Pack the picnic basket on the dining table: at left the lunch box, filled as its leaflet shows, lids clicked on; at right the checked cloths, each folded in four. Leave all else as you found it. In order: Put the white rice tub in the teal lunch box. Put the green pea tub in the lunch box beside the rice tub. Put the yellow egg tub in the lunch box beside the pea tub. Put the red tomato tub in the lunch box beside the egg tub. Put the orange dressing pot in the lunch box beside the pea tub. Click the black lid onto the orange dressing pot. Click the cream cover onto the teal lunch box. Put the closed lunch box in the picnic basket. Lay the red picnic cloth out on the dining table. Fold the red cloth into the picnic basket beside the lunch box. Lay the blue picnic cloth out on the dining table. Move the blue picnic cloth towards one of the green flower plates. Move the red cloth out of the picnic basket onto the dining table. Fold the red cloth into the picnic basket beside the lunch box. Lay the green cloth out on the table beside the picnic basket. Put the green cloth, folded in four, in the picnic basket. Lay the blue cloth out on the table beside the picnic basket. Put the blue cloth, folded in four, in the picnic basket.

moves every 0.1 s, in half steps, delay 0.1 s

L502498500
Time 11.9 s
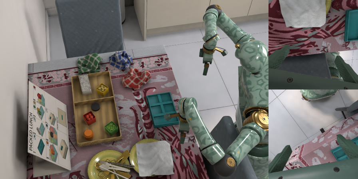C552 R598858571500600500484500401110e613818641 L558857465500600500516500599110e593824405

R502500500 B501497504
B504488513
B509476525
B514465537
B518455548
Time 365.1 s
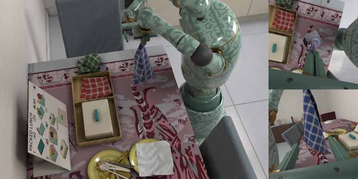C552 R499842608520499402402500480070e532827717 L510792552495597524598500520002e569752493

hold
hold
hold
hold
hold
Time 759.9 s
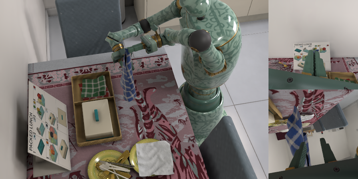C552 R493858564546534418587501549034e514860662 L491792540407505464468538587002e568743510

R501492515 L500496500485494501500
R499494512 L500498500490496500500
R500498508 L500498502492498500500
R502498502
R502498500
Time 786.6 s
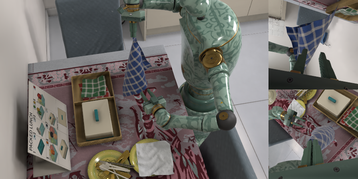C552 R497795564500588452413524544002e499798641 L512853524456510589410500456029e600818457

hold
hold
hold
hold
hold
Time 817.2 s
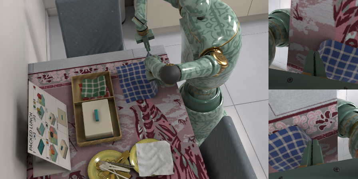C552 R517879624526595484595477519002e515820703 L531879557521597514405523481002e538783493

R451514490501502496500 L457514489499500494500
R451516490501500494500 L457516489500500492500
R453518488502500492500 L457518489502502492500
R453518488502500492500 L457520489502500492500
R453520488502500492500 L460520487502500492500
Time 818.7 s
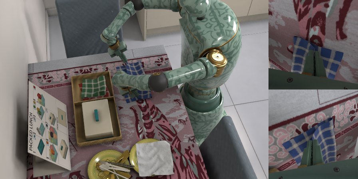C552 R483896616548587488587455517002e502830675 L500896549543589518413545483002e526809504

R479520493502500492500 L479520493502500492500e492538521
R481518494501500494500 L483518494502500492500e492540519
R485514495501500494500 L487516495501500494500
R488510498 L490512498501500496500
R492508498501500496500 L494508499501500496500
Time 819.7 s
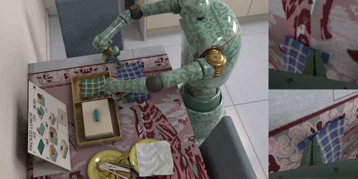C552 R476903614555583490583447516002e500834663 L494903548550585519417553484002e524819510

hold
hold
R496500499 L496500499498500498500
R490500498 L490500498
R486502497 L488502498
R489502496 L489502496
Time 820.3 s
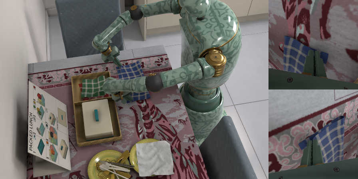C552 R475903614555583490583447517002e500835660 L493903547551584519417553483002e523820513

R495500497
hold
L500498500
hold
hold
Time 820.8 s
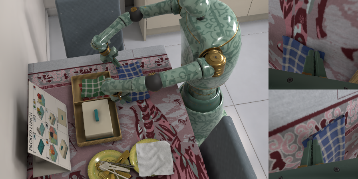C552 R473903614555583490583447516002e500835658 L491903547550584519417553483002e523821514

hold
R500500500500500498510 L502498500500500500510
R498500500500500498513 L500498498500500500512
R498498500 L498498498
R498496502 L498496500
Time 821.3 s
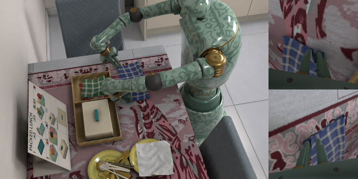C552 R473903613555583490583446516015e500835657 L491903547550584519417553483014e523821514

R496492501500500502500 L496492499500498502500
R492488498499500506500 L492488498499498506503
R490484498498500508500 L488484498498500508500
R488482498498500508504 L486482497498500510500
R488480498498500510500 L484480497498500510500
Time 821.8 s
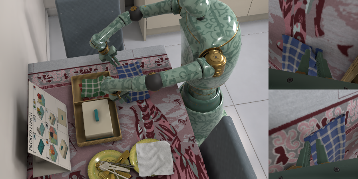C552 R470900613552585489585451517019e500833659 L489900546546587518414549482017e523818512

R489476496498500512506 L484476497498500510507
R492472498497500516500 L488472498497500514500
R498466500496500520505 L492466498496500520506
R504458501495500523500 L496460499495500525500e520454453
R506454501495500525500 L500456502494500527500
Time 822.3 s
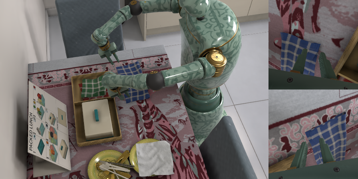C552 R469892613537592487592466518030e500827669 L485892546531594515408534481030e526809505

R508462502495500523500 L500460502495500523500
R506472501494500517500 L500470502496500518500
R504486499496500507500 L502484502
L500494500500500502500
R500498500
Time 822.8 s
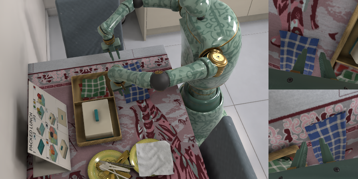C552 R470886613525596484596479519030e502824678 L485886546519597513404521480030e529802500

L502500500
R502498500500498500503
R503500497500496502500 L505500503500496502500
R504500493500492502500 L509500508498490502503
R504500491502486502500 L514498513496484501500
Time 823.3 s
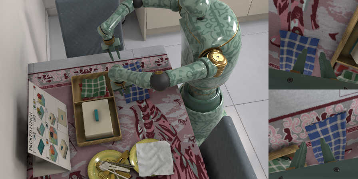C552 R470886612525596484595479522033e501824677 L486886547518598512405520477031e529801499

R504500489502480502500 L519498518495480503503
R507502485501474504500 L524498521495474505500
R508502481499472504503 L528498524493470505500
R508502481499470504500 L529498527493466505500
R508502481501468504503 L527500526493466505503
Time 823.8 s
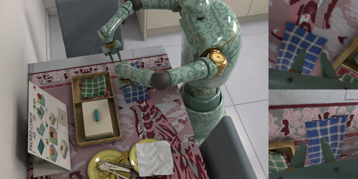C552 R471887608525596490588482544036e500825671 L492886552511599510413515453034e530798499

R508502479501468504500 L529500527493466505500
R507502479501470504500 L529500527493466503500
R506502481501470506500e495496476 L529498527493468505500
R508502481501470506503 L529498527491468504503
R508502481499470504500 L529498527491466504500
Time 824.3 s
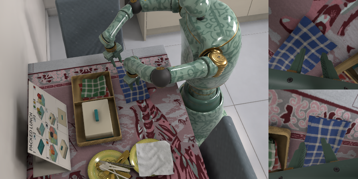C552 R473888603522597499572484567040e498825665 L500886559504600505431507428040e529795501

R507502479499468504500 L527500526493466505500
R507504479499468504500 L525502528495468505500
R509504477498468502503 L524504530495468505503e490492529
R509506477496468501500 L520506533497468505500e490494529
R507508477496468501500 L517510534499468506500
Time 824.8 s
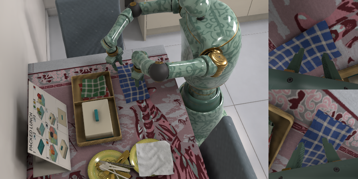C552 R474889597520598503549487586043e498827658 L506887567498600500456500410043e527793508

R508510473494468499500 L515512534501468506500
R510510473495468497504 L511514533501470506503
R510510473492468498500 L509514535502470509500
R510510473492466498500 L511514537502470509500
R510510473493466496500 L511512537500470508500
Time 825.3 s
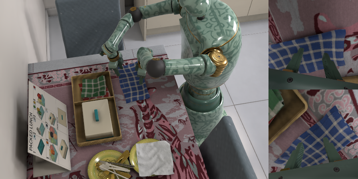C552 R476892589521598504520492598047e499831651 L510891576491600500484499401046e524796516

R510510473493468496503 L511514535501470506504
R507510475492468498500 L511514535500470508500
R509510475492468498500 L511514535502472509500
R509508477494472499500 L510512529503476507500
R506506481494476499500 L507508524501478506500
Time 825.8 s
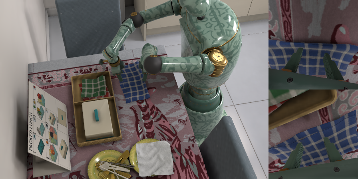C552 R479895582523597505488498599050e501834643 L513895586485599498512500401050e521801525

R505504485496482499500 L506506518499484504500
R504504491498488500500 L505504513500490502500
R503502495498494500500 L503502507502494502500
hold
R500498500500500500500
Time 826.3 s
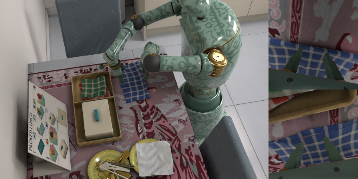C552 R479896580524597505480500598050e502836641 L513896588483598497520500402050e521802528

hold
hold
R504506501500498500500 L500506500500498500500
R506516501500496500500 L498514502498496500500
R508524500500494500500 L496520501498494500500e497512514
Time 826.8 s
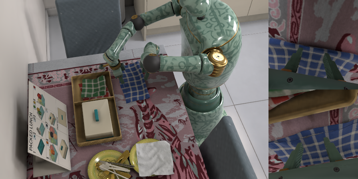C552 R480897580524597505479500598050e502837640 L513897588483598496521500402050e521804529

R508526500500492502500 L494524501500492500500e498514512
R510526500500492502500 L496524499500492500500
R508522500 L498520500500494500500
R506518501500498500500 L500516502
R504514501 L498514500
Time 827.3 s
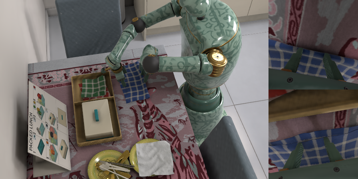C552 R481904580523597506474500596050e503840640 L512903588484599495526499404050e520808531

R504508501 L498512500
R504506501 L500508500
L502504500
hold
hold
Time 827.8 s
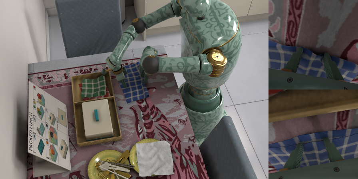C552 R482905580523597506474500596050e504841640 L512905588483598495526499404050e520809531

hold
R500500500 L500500500
R502504500 L500502500
R502506500 L500504500
R502506500 L500504500
R504508501 L500506500
hold
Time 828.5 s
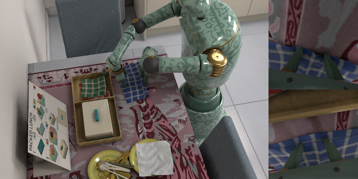C552 R482906580523597506474500596050e504842640 L512906588483598495526500404050e520810531

R502506500
hold
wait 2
R504506501500500498494 L500506500498500500494
hold
L500504498
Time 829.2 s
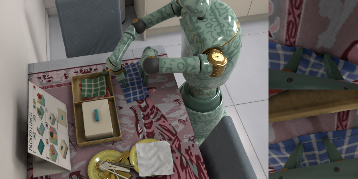C552 R482906581523597507473499596045e504842639 L511906589483598496526500404044e520810531

hold
R502506498498500500497 L500504498498500500497
L500506498
hold
hold
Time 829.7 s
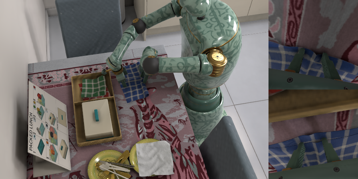C552 R482906581522597507473499596042e504842639 L511906589483598495526500404042e520810531

R502506498498500498496 L501506496500500500496
hold
hold
hold
R502506498498500500496 L501506496496500499496
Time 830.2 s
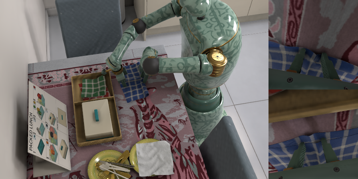C552 R482906581523597507473499596039e504842639 L511906589483598496526501404038e520810531

hold
hold
hold
R502508498500500500495 L501506496498500500496
hold
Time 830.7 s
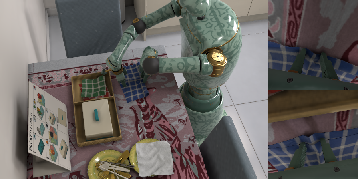C552 R482906581522597507473499596031e504842639 L511906589483598496526500404031e520810531

R502506498
hold
R502506498498500498497 L501506496498500498496
hold
hold
hold
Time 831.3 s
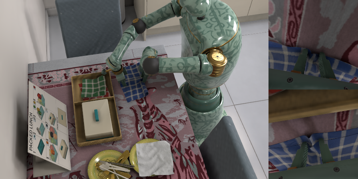C552 R482906581523597507473499596028e504842639 L511906589483599496526501404028e520810531

R502508498498500500495 L501506496498500500495
hold
R502506498
hold
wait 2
R502506498500500500496 L501506496498500500496
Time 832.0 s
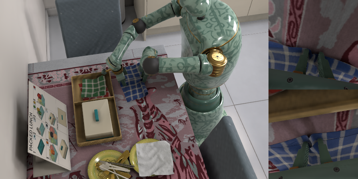C552 R482906581523597507473500596023e504842640 L511906589483599496527501404023e520810531

hold
hold
hold
R502506498498500498495 L501504496498502500495
hold
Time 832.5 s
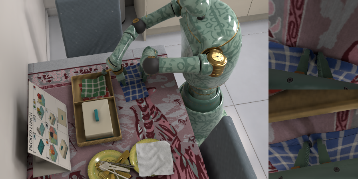C552 R482906581523597507473499596015e504842639 L511906589483599496526500403015e520810531

R502504498 L501506496498500500500
hold
R502506498500500500496 L501504496498500500496
hold
hold
L501506496
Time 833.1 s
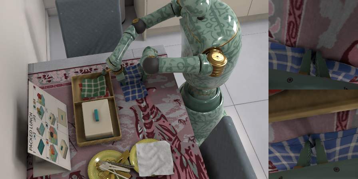C552 R482906581523597507473499596013e504842639 L511906589483598496526500403012e520810531

R502506498498500500496 L501506496498500500497
hold
hold
R502504498 L501504496
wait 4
R502504498500500500494 L501504496500500500495
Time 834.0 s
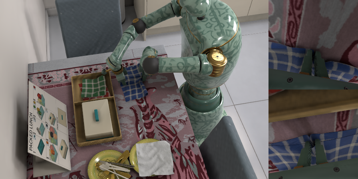C552 R482906581523597506473500596011e504842640 L511906589483598495526500403005e520810531

R502504498500500500494
hold
hold
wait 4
R500498500 L500496498
R502490500500502498500 L500488498
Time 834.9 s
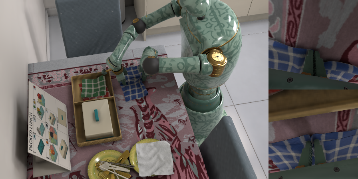C552 R482906580523597506473500596008e504842640 L511906588483598495526500403003e520809531

R502484502 L500482500
R502480502 L502478500498498500500
R500478502 L502478500
R500480500 L500480500
R500488500 L500488500
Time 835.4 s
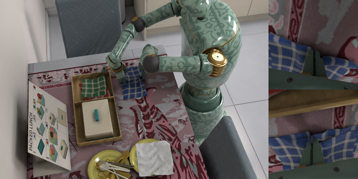C552 R482901580524597506474500597004e503839641 L511900588483598494527499404003e520806530

hold
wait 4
L502502500
hold
hold
hold
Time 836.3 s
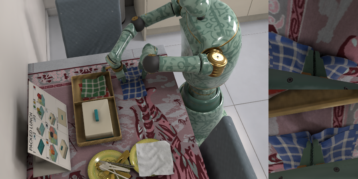C552 R482900581524597506474500597004e503839641 L511900588483598494527499404003e520806531

hold
R502492500 L502490498
R502482500 L502482498
R500472500500502500500 L502472500502502500500
R500464500 L502464500
R502454500500502500500 L500456498500502498500
R500446502500502500500 L500448498500504498500
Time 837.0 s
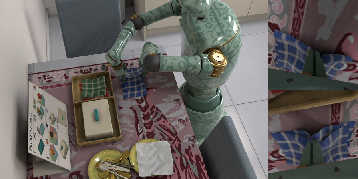C552 R482894580524597506475500597004e501835642 L511894588483598495526500403003e521800528

R502444502500504500500 L502444500500504500500
R502444502 L502444498
R502444500500502500500 L502444498500504500500
R500444500500502500500 L502444500
R500444502500504500500 L502444498500504500500
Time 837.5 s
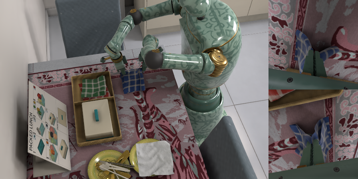C552 R482879581523597505478500597004e498825645 L512879587483599496522500403003e524790524

R502446502 L502444498
R502452502 L502452500500502500500
R502460500502502498500 L500460500500502500500
R500470500 L500470500
R500478500500502500500 L502478498500502500500
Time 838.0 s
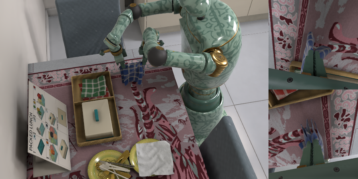C552 R482867581524597505480499598004e497817645 L511866587483598497520500402003e526783522

R502488500
L502496500
R500498500
hold
hold
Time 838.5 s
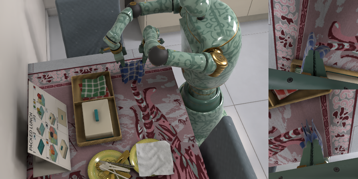C552 R482865581524597505481500598004e497816645 L512864587483599497520500402003e527782521

hold
hold
hold
hold
hold
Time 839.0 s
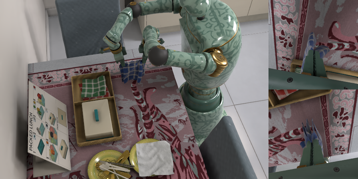C552 R482865581524597505481500598004e497816645 L512864587483599497520500402003e527782521

hold
hold
hold
hold
hold
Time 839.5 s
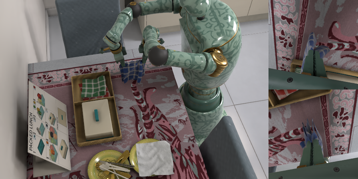C552 R482865581524597505481500598004e497816645 L512864587483599497520500402003e527782521

hold
hold
hold
hold
hold
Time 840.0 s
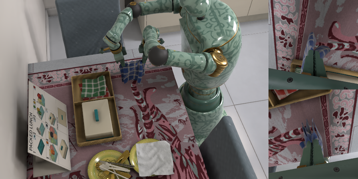C552 R482865581524597505481500598004e497816645 L512864587483599497520500402003e527782521

hold
hold
hold
hold
hold
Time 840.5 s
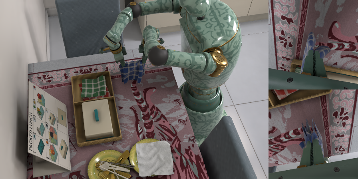C552 R482865581524597505481500598004e497816645 L512864587483599497520500402003e527782521

hold
R498498500500504502500 L498498498500504500500
R496496501500508502500 L493496494500508502500
R491492502497512503500 L490492490499512504500
R489490504497516503500 L486490487497518505500
R485488505497522505500 L483488484497522505500
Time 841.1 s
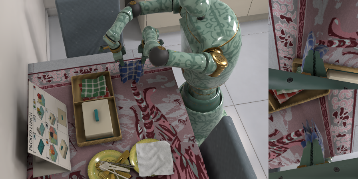C552 R480863582522598502489501599004e497816647 L509863585481598498511500401003e528781519

R482486506496526507500 L480486479497524505500
R480484506496526507500 L478486477496526507500e514482483
R480484506497526505500 L478486479494528507500
R480486506497526505500 L478486479494528507500
R482486506496526507500 L476486479496526507500
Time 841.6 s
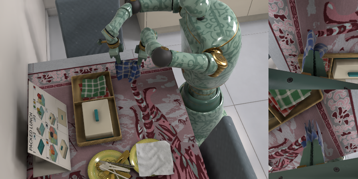C552 R475860583515599494513504599004e496813652 L503860580475597499486496401003e531777514

R482484506494528507500 L478486479496526507500
R480484506494528507500 L477486481496526507500
R478486506494526507500 L476486481494526509500
R479490502494526507500 L474488478494526509500
R479492502494526509500 L470492477492526509500
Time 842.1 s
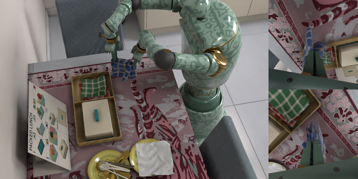C552 R469856585506599486537510592003e497812657 L496857574468595502463490408003e534776509

R479492502492524509500 L466494478492524509500
R478494499490524508500 L463494480490524510500
R476498497488524510500 L461496480490524510500
R478498497488522510500 L459498479490524510500
R478498497490522510500 L459498479487522512500
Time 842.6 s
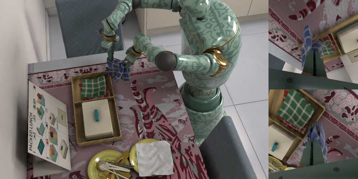C552 R463856584494597477555522581003e497813662 L486856568461592502445479420003e535776506

R478498497490524510500 L459496479487522512500
R478498497488524510500 L459496479487524512500
R476496497487524512500 L459498479488524510500
R476496497487524512500 L461498482490522510500
R478498499488524510500 L459498481489524512500
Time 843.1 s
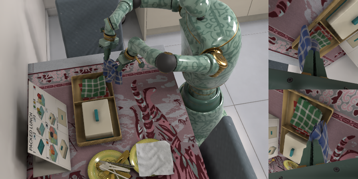C552 R457855584478593470568536563003e498815666 L474855563453588502432465436003e535777505

R478498499490524510500 L459496479487524512500e500500498
R476498499490524510500 L459496479488522510500e500500498
R476496499488522510500 L461496482490522510500e499506496
R474498499488522510500 L459500481489522512500e497510495
R470498498487522512500 L453498480487522512500
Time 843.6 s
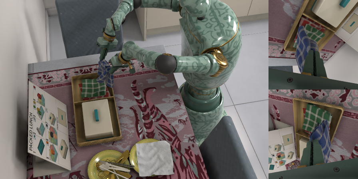C552 R450855583463587467576548543003e498817668 L463855558445583504424452456003e534778504

R466498495489518512500 L451496481487518512500
R462500494489516514500 L448500483489516514500
R455500492489514514500 L443502482488514516500
R451500492489512514500 L438500483488512516500
R446500493488510516500 L436500484488510516500
